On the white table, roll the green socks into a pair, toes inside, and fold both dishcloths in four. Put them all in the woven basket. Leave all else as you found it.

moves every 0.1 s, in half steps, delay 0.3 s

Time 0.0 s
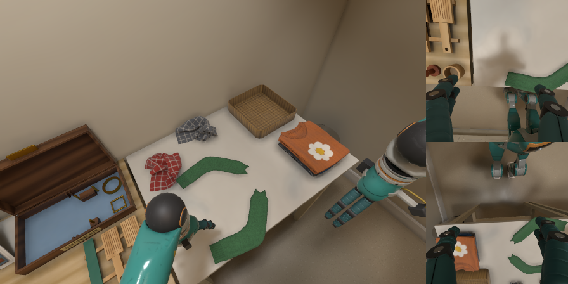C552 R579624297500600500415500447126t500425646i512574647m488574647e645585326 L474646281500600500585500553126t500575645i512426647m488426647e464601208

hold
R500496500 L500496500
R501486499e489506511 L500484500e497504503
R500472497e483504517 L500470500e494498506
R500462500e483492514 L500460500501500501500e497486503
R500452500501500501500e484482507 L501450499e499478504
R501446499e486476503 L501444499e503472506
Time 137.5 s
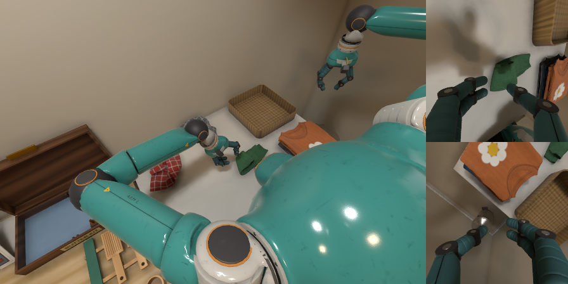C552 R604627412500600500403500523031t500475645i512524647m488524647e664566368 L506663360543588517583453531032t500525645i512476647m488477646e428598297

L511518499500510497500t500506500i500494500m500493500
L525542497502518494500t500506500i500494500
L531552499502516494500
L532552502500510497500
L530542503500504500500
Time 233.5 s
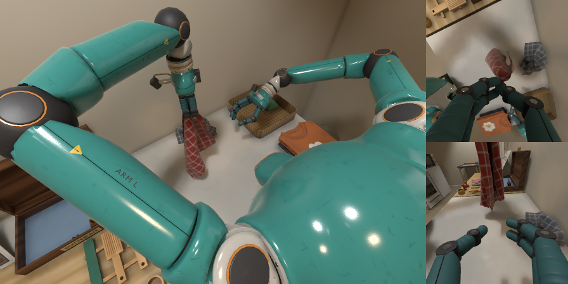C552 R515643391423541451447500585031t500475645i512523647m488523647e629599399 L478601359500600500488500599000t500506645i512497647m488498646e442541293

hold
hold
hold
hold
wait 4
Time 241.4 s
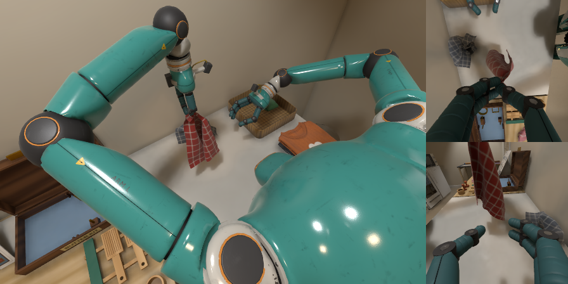C552 R515643391423541451447500585039t500471646i512528647m488528647e629599399 L477601361500600500541500409000t500506645i512498647m488497647e436557300

hold
hold
hold
hold
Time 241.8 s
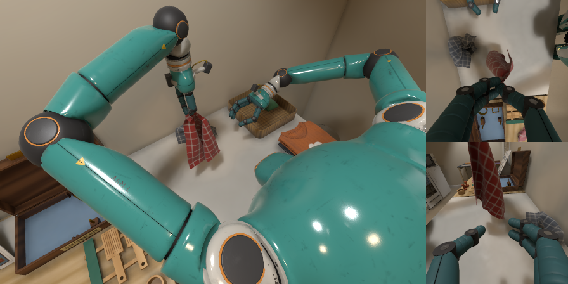C552 R515643391423541451447500585039t500471646i512528647m488528647e629599399 L477601361500600500541500409000t500506645i512498647m488497647e436557300

hold
hold
hold
hold
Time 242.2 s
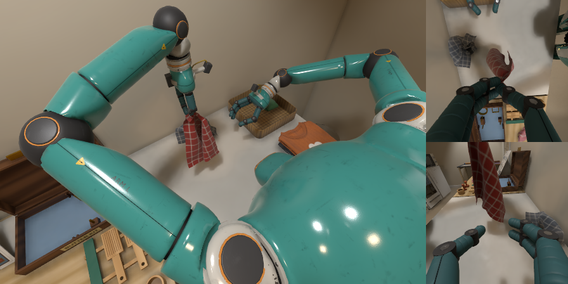C552 R515643391423541451447500585039t500471646i512528647m488528647e629599399 L477601361500600500541500409000t500506645i512498647m488497647e436557300

hold
hold
hold
hold
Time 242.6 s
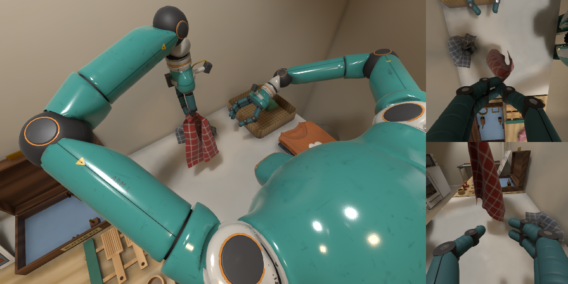C552 R515643391423541451447500585039t500471646i512528647m488528647e629599399 L477601361500600500541500409000t500506645i512498647m488497647e436557300

hold
hold
hold
hold
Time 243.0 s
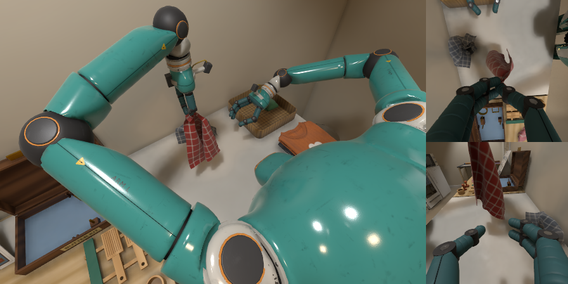C552 R515643391423541451447500585039t500471646i512528647m488528647e629599399 L477601361500600500541500409000t500506645i512498647m488497647e436557300

hold
hold
hold
hold
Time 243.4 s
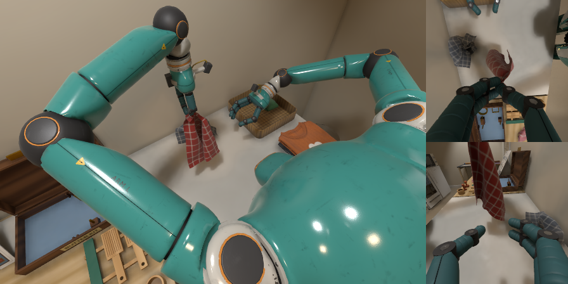C552 R515643391423541451447500585039t500471646i512528647m488528647e629599399 L477601361500600500541500409000t500506645i512498647m488497647e436557300

hold
hold
R489502469500502500500e502510497
R477504436501506498500e502518497
R472502419501508498500e497510500
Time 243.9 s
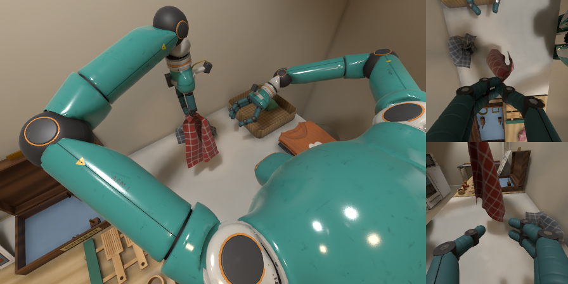C552 R515643391423541451447500585039t500471646i512528647m488528647e629599399 L477601361500600500541500409000t500506645i512498647m488497647e436557300

R471502414501506498500
R470502415501506498500
R469504417502506497500
R466506427501506498500
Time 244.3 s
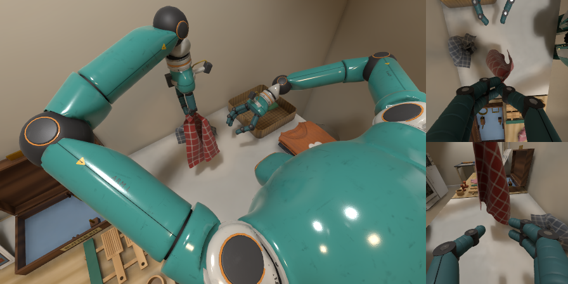C552 R510644377421542455450500587039t500471646i512528647m488528647e627601400 L477601361500600500541500409000t500506645i512498647m488497647e436557300

R464506439
R465508457
R465510470501500498500
R466510478
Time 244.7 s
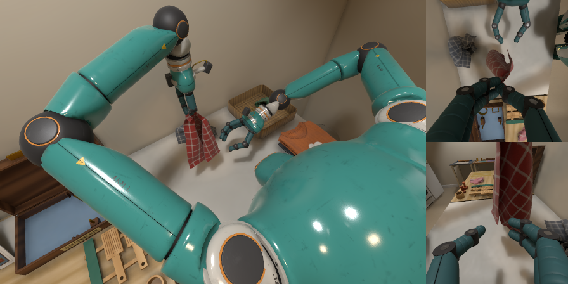C552 R502646360420543459454500589039t500471646i512528647m488528647e613591404 L477601361500600500541500409000t500506645i512498647m488497647e436557300

R471508485
R483506492
hold
hold
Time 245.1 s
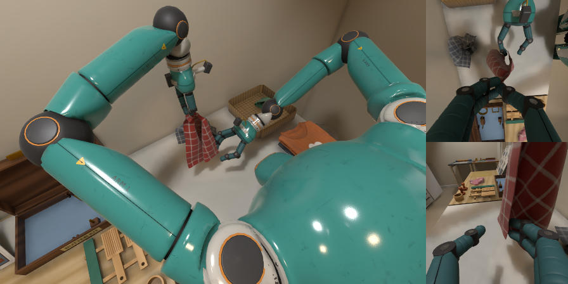C552 R495648354420544459454500589039t500471646i512528647m488528647e599585405 L477601361500600500541500409000t500506645i512498647m488497647e436557300

hold
hold
hold
hold
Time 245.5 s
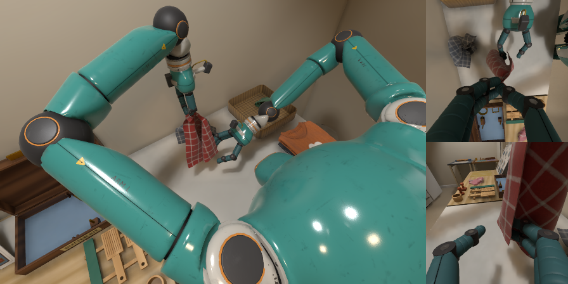C552 R493648353420544459454500589039t500471646i512528647m488528647e598585405 L477601361500600500541500409000t500506645i512498647m488497647e436557300

hold
hold
hold
hold
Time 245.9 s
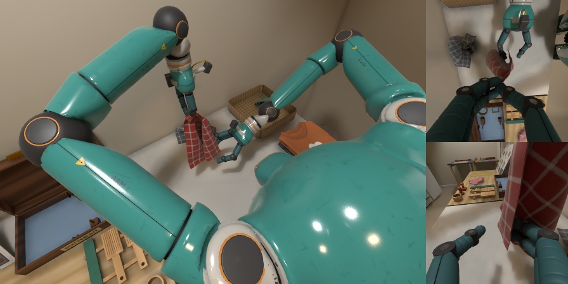C552 R493648353420544459454500589039t500471646i512528647m488528647e598585405 L477601361500600500541500409000t500506645i512498647m488497647e436557300

hold
hold
hold
hold
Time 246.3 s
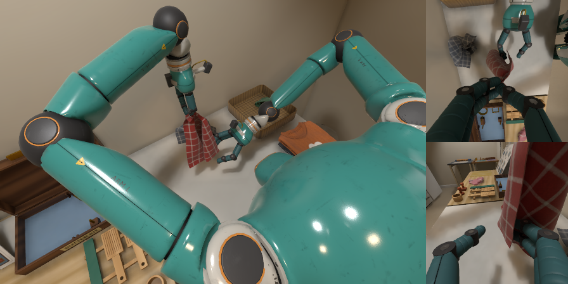C552 R493648353420544459454500589039t500471646i512528647m488528647e598585405 L477601361500600500541500409000t500506645i512498647m488497647e436557300

hold
hold
hold
hold
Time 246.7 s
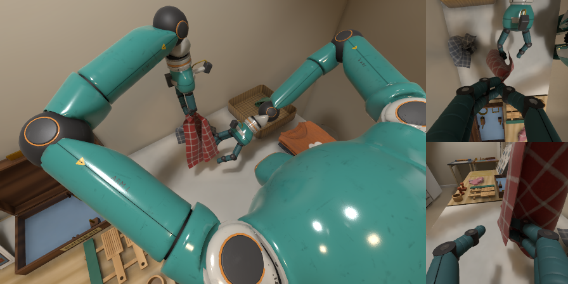C552 R493648353420544459454500589039t500471646i512528647m488528647e598585405 L477601361500600500541500409000t500506645i512498647m488497647e436557300

hold
hold
hold
hold
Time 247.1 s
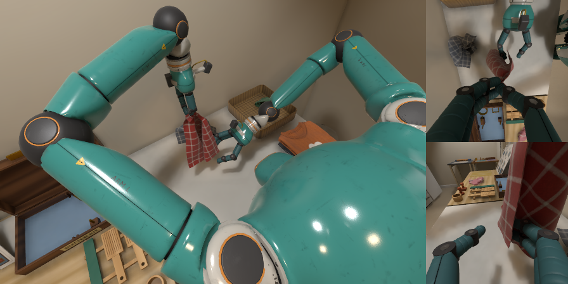C552 R493648353420544459454500589039t500471646i512528647m488528647e598585405 L477601361500600500541500409000t500506645i512498647m488497647e436557300

Rt500502500i500498500m500498500 Lm500512494
Rt500505500i500495500m500494500 Lt500487494
Li500511495m500512495
Rt500505500i500495500m500494500 Lt500488494
Rt500505500i500495500m500494500
Rt500505500i500495500m500494500 Lm500512494
